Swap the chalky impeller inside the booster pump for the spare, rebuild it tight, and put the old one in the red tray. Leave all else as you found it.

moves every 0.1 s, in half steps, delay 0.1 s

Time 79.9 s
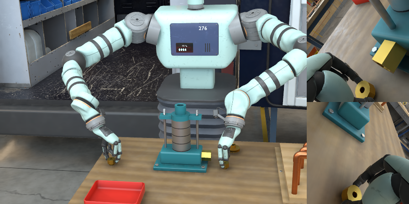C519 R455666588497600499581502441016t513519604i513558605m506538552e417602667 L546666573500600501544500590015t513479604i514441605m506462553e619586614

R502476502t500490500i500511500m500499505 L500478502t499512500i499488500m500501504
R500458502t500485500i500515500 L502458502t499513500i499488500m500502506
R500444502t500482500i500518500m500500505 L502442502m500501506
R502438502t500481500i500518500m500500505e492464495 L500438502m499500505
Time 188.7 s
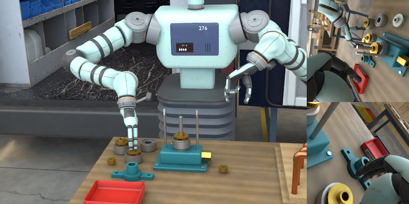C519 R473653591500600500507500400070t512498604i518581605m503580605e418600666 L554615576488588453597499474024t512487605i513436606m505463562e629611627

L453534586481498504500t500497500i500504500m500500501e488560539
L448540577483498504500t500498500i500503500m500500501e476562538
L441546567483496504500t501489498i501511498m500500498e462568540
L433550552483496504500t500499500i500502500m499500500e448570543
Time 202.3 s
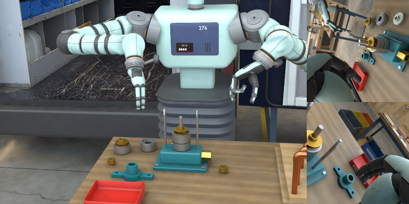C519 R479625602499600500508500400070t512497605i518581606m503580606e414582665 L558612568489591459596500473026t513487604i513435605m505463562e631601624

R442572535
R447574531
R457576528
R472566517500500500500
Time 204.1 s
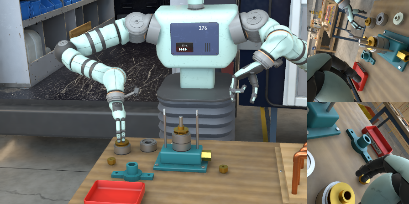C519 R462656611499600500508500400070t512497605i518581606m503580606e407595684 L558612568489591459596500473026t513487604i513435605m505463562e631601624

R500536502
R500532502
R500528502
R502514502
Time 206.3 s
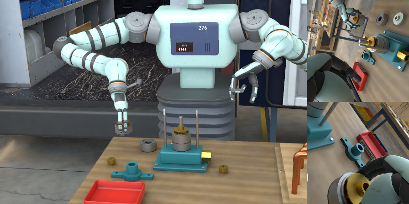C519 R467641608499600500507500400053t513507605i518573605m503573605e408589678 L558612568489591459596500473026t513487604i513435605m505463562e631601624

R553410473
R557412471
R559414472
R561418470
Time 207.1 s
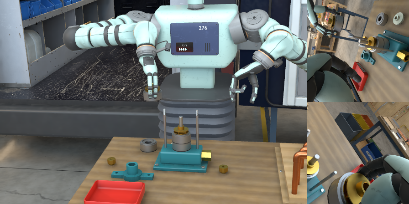C519 R493611594499600501507501400053t513507605i518573605m503573605e423576653 L558612568489591459596500473026t513487604i513435605m505463562e631601624

R587500452498498498500
R570528465
R547556476t499517498
R521560490
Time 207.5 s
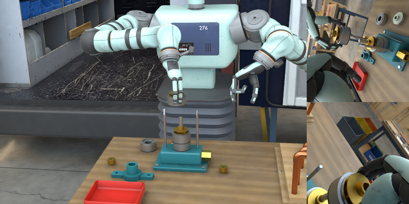C519 R511615585500600501508501400053t513507605i518573605m503573605e440577640 L559612567489591459596500473026t513487604i513435605m505463562e631601624

R504552500
R496542504
R496530504
R500514504
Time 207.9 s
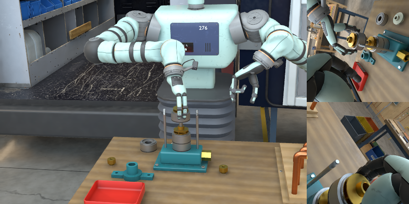C519 R513627583500600500508500400053t511507604i519572605m503573605e443585639 L558612568489591459596500473026t513487604i513435605m505463562e631601624

Rt502517499i498489500m502493500
hold
hold
hold
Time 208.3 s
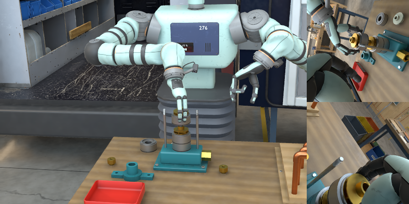C519 R513628584500600500508500400053t512507605i518572606m503573605e443586640 L558612568489591459596500473026t513487604i513435605m505463562e631601624

hold
R496496504
hold
R498494504
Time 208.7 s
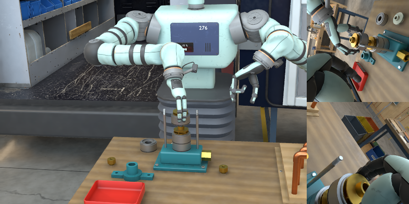C519 R512628584500600500508500400053t512507605i518572606m503572605e443586640 L558612568489591459596500473026t513487604i513435605m505463562e631601624

hold
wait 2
R500498504498500502500
R501500506
R501502506
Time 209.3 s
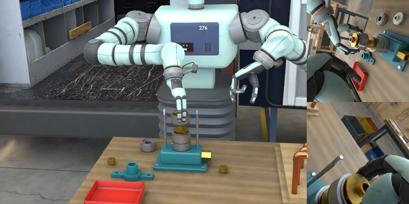C519 R513629584499600499508499400053t512507605i518572606m503572605e443587640 L558612568489591459596500473026t513487604i513435605m505463562e631601624

R500502504
R500502502
R498502502
R498500504t502518498
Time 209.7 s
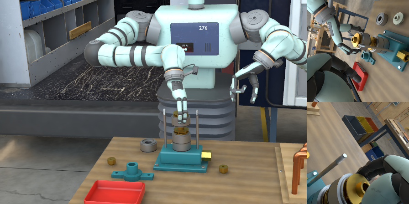C519 R513630584499600499508499400053t512507605i518572606m503572605e443587640 L558612568489591459596500473026t513487604i513435605m505463562e631601624

hold
hold
hold
R500512502
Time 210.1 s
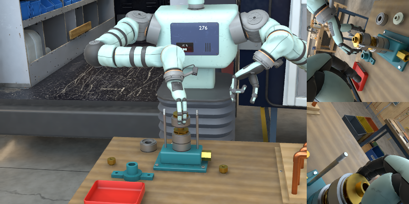C519 R513630584499600499508499400053t513507605i518573606m503572605e443588640 L558612568489591459596500473026t513487604i513435605m505463562e631601624

R500528502
R500526502
R500518502
R498512502
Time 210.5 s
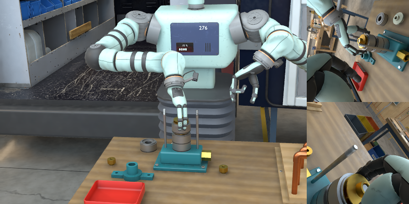C519 R513636584499600499508499400053t513507605i518573606m503573606e443591640 L558612568489591459596500473026t513487604i513435605m505463562e631601624

R498508504
hold
hold
hold
hold
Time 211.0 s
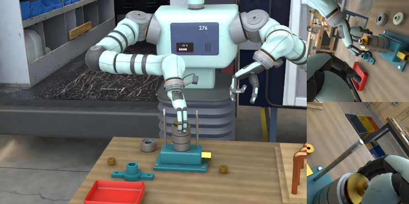C519 R513638584499600499508499400053t513507605i518573606m503572605e443593641 L558612568489591459596500473026t513487604i513435605m505463562e631601624

hold
R500498502t500509500i499494500m500497500
R500498502500502500500t500501500i500500501m500500501
Rt500499500i500501500m500501500
R500494502500500500500t500499500i500502500m500502500
R498476502t500498500i500502500m500502500
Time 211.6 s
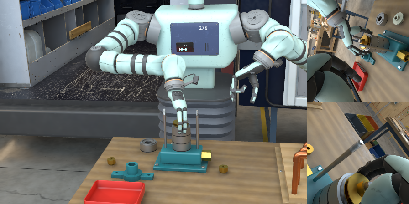C519 R513638584499600499507499400056t513505605i518574606m503574606e444593641 L558612568489591459596500473026t513487604i513435605m505463562e631601624

R498454502t500498500i500503500m500503500
R500440502t500493500i500506500m500506500
R497432506t500494500i499504499m500505499
R491422513
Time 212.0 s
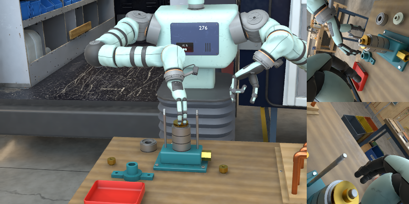C519 R513628584499600499507499400066t513500605i518579606m503578606e443588640 L558612568489591459596500473026t513487604i513435605m505463562e631601624

R482422522
R461448544i500501500
R441480565
R432496574
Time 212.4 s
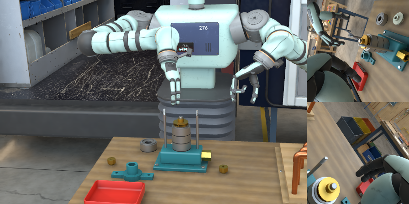C519 R507615591499600499507499400070t513498605i518580605m503580605e437578642 L559612568488591459596500473026t513487604i513435605m505463562e631601624

R434506574
R443530567
R452554556
R464574541
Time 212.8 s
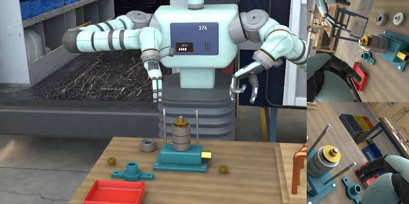C519 R492622607500600498507498400070t513498605i518581605m503580605e420580657 L558612568489591459596500473026t513487604i513435605m505463562e631601624

R477586530
R482588524502500500500
R482588522
R482588520
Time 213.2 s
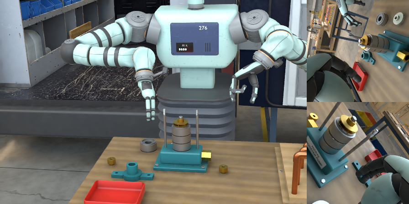C519 R488639612500600500507500400070t513498605i518581606m503580605e417590663 L558612568489591459596500473026t513487604i513435605m505463562e631601624

R486584519
R493566511
R497546506
R500522504
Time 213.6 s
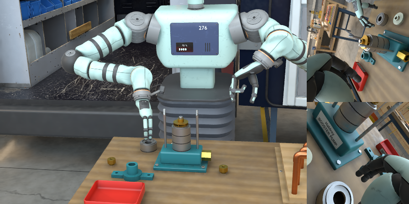C519 R485656615499600500507500400070t513498605i518581606m503580605e416601669 L558612568489591459596500473026t513487604i513435605m505463562e631601624

hold
R500498502
hold
R500500502
R500512502
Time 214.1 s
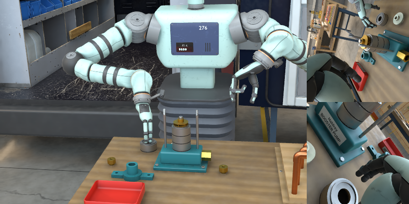C519 R485658615499600500507500400070t513498605i518581606m503580605e416603670 L558612568489591459596500473026t513487604i513435605m505463562e631601624

R500524502
R500528502e504510500
R500524502
R500512502
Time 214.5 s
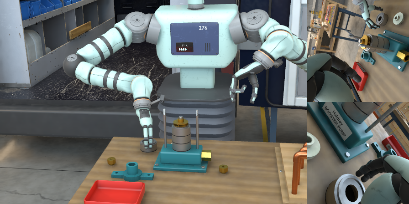C519 R485664615499600500507500400070t513498605i518581606m503580605e417605670 L558612568489591459596500473026t513487604i513435605m505463562e631601624

hold
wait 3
R502498500
hold
hold
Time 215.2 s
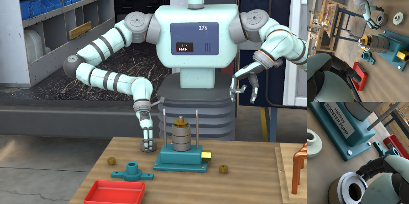C519 R485665615499600500507500400070t513498605i518581606m503580605e417606670 L558612568489591459596500473026t513487604i513435605m505463562e631601624

hold
Rt500505500i500495500m500494500
Rt500511500i500490500m500488500
Rt500511500i500489500
Rt500503500i500496500m500495500
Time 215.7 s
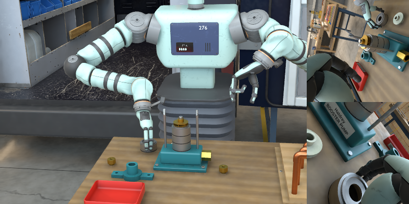C519 R485665615499600500507500400057t513504605i518574606m503573605e417606670 L558612568489591459596500473026t513487604i513435605m505463562e631601624

Rt500501500i499500500m501500500
Rt500509500i500496500m501498500
R500494502t500516500i500492500m500496500
R500478502t500517499i500490500m500494499
R502456502t501517499i500489500m500493499
R502432500m500492499
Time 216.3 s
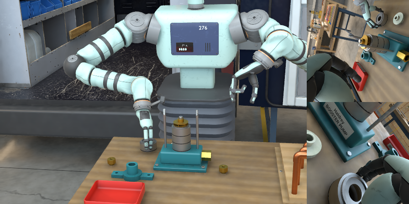C519 R485662615499600500507500400054t513506605i518572606m503572605e417604670 L558612568489591459596500473026t513487604i513435605m505463562e631601624

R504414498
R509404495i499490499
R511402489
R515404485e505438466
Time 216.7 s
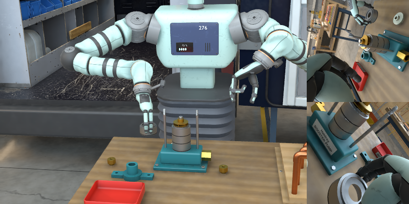C519 R486647614500600499507500400053t513506605i518572606m503572605e416596667 L558612568489591459596500473026t513487604i513435605m505463562e631601624

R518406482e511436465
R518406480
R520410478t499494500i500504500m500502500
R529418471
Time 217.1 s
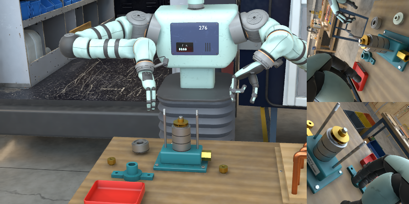C519 R489626609499600500507500400031t514520604i517563605m503565605e418582660 L558612568489591459596500473026t513487604i513435605m505463562e631600624

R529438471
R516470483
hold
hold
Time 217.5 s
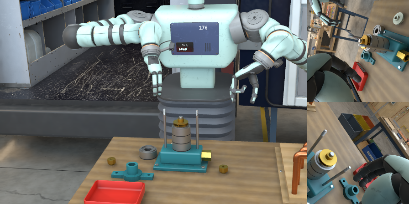C519 R495613604499600500507500400045t513511605i518568605m503569605e423574653 L558612568489591459596500473026t513487604i513435605m505463562e631601624

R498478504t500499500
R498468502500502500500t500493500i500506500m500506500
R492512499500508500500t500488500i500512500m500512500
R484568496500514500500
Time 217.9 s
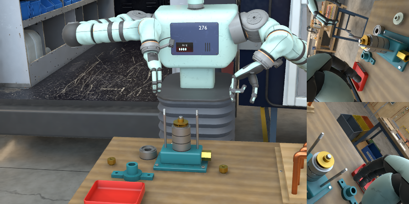C519 R494610604499600500506500400048t513509605i518570605m503570605e423572653 L558612568489591459596500473026t513487604i513435605m505463562e631601624

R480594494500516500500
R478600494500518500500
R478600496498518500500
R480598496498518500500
